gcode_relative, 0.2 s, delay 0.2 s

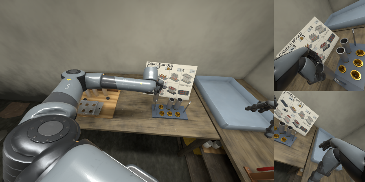R 514 -328 298, 0 -1 -100, 99 15 -1, 96, tips 17 -13 122, 29 106 123, 6 107 125, -18 107 121. L 607 119 181, 0 0 -100, -98 18 0, 31, tips 17 -22 123, 26 -70 125, 6 -69 125, -14 -43 56. Base. Head 27 45. Camera 123 37 647, 63 32 -70, 46 -89 0

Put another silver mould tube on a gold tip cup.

T2 G91 G1 X0.2 Y-12.5 Z-16.5 A-0.2 B0.1 C0.6 S16.8
